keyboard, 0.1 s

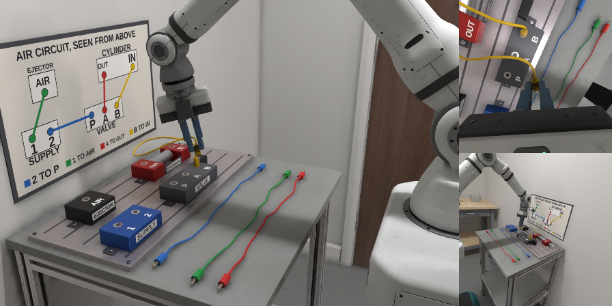R -78 356 939, 21 98 4, 97 -22 8, 12. Base. Camera 495, 0 37 93, 100 1 0

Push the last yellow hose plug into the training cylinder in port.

> a13 r1 w18 i4 e2 j1 x12
